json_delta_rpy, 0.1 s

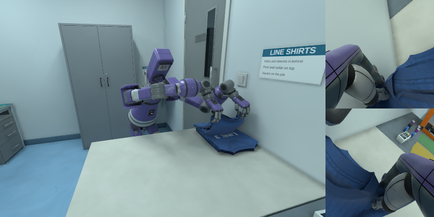R 583 156 970, -5 6 -100, 100 -7 -5, 2, tips 13 33 126, 22 50 126, 3 51 126, -13 48 122. L 641 341 972, 1 24 -97, -100 -2 -2, 1, tips 16 -33 125, 21 -50 125, 3 -49 126, -12 -47 122. Base. Camera 1156 -604 1334, -80 52 -30, 55 84 -2

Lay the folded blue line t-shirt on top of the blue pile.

{"right": {"position": {"x": 2.8, "y": 0.0, "z": -3.6}, "rotation": {"roll": 0.2, "pitch": 0.2, "yaw": -0.5}, "grip": 0.00}, "left": {"position": {"x": 2.7, "y": -0.1, "z": -3.5}, "rotation": {"roll": -0.2, "pitch": 0.5, "yaw": -0.7}, "grip": 0.00}}
